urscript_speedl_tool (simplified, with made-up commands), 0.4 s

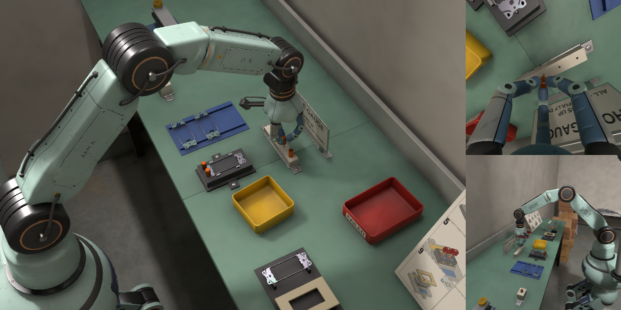R 44 1025 930, 1 100 0, 57 -1 82, 8, tips 0 -13 146, 10 6 146, -11 6 146. Base. Camera 1940, -6 76 65, 100 8 0

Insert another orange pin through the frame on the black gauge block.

speedl(in_tool([0.078, -0.120, -0.040, 0.00, 0.00, 0.00]), a=5)
rq_move(255)
set_thumb([0.000, 0.000, 0.000])
set_index([0.000, 0.000, 0.000])
set_middle([0.000, 0.000, 0.000])
set_base([0.000, 0.000, 0.000])
